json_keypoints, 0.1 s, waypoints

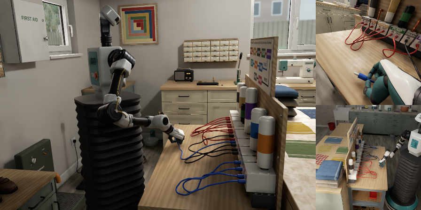R 269 -303 8, 18 36 -92, 91 -42 1, 0, tips 18 37 105, 19 53 107, 7 44 63, -10 41 57, -22 41 51. Base. Camera -645 -1515 593, 53 82 -22, 83 -55 -4
{"arm": {"points": [248.1, -346.1, 118.0, 260.3, -299.1, 7.9, 278.4, -307.5, 8.1], "thumb": [18.2, 37.4, 105.3], "index": [19.1, 52.7, 107.2], "middle": [6.5, 44.3, 63.0], "ring": [-10.2, 41.2, 56.9], "little": [-21.6, 40.9, 51.3]}, "base": [0.0, 0.0, 0.000]}

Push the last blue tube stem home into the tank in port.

{"arm": {"points": [241.9, -352.6, 153.4, 258.0, -315.7, 40.0, 275.1, -326.1, 40.8], "thumb": [20.7, 55.8, 93.8], "index": [23.6, 33.2, 93.8], "middle": [6.5, 44.9, 61.9], "ring": [-10.0, 41.9, 55.6], "little": [-21.6, 41.8, 49.9]}, "base": [0.1, -0.1, 0.001]}
